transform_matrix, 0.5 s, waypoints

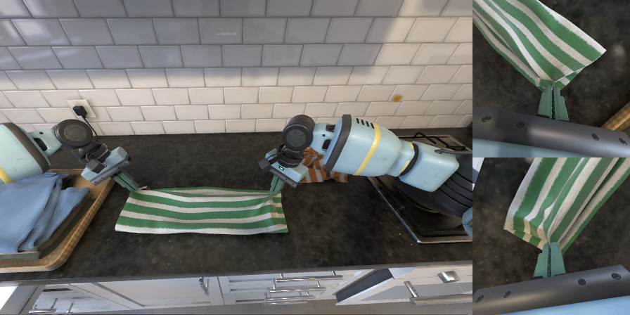R 477 -121 973, -7 14 -99, 70 71 5, 3. L 490 329 974, -6 -41 -91, -45 82 -34, 2. Base. Head 0 42. Camera 142 0 1411, 74 0 -67, 0 -100 0
right matrix: -0.706 0.704 -0.074 0.477 0.692 0.708 0.142 -0.121 0.152 0.049 -0.987 0.973; gripper: 0.003
left matrix: -0.891 -0.450 -0.064 0.490 -0.387 0.825 -0.413 0.329 0.238 -0.343 -0.909 0.974; gripper: 0.002
base: 0.000 0.000 0.000
head: 0.001 0.732

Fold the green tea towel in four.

right matrix: -0.707 0.704 -0.069 0.493 0.695 0.710 0.112 -0.120 0.128 0.032 -0.991 0.944; gripper: 0.000
left matrix: -0.912 -0.405 -0.063 0.508 -0.340 0.834 -0.435 0.330 0.229 -0.375 -0.898 0.945; gripper: 0.000
